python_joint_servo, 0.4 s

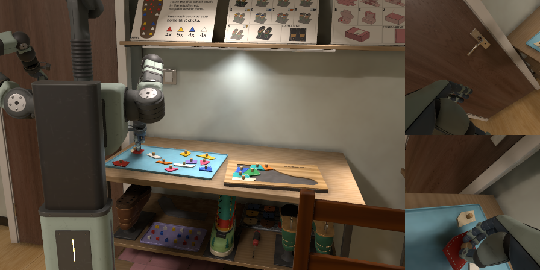R joints 118 -2 20 95 16 13 -3, 569 -89 824, -2 -1 -100, 99 13 -2, 7, tips 13 30 105, 20 50 105, 5 49 106, -9 34 53. L joints 167 59 45 121 72 -12 -34, 440 300 1116, 0 0 -100, -100 0 0, 81, tips 13 10 103, 18 -89 104, 3 -89 105, -11 -90 102. Torso joints 705. Base. Camera -1144 -366 1364, 96 -2 -26, -2 -100 2
right.servo_j([2.063, -0.031, 0.346, 1.666, 0.282, 0.229, -0.061])
right.gripper.move(0.007)
right.move_thumb(0.013, 0.030, 0.105)
right.move_index(0.020, 0.050, 0.105)
right.move_middle(0.005, 0.049, 0.106)
right.move_ring(-0.009, 0.034, 0.053)
left.servo_j([2.916, 1.021, 0.784, 2.106, 1.255, -0.210, -0.592])
left.gripper.move(0.081)
left.move_thumb(0.013, 0.010, 0.103)
left.move_index(0.018, -0.089, 0.104)
left.move_middle(0.003, -0.089, 0.105)
left.move_ring(-0.011, -0.090, 0.102)
torso.move(0.705)
base.move(0.000, 0.000, 0.000)

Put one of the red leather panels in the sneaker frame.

right.servo_j([2.109, -0.015, 0.351, 1.701, 0.285, 0.217, -0.054])
right.gripper.move(0.000)
right.move_thumb(0.013, 0.034, 0.104)
right.move_index(0.019, 0.049, 0.105)
right.move_middle(0.005, 0.046, 0.105)
left.servo_j([2.916, 1.021, 0.784, 2.107, 1.255, -0.210, -0.592])
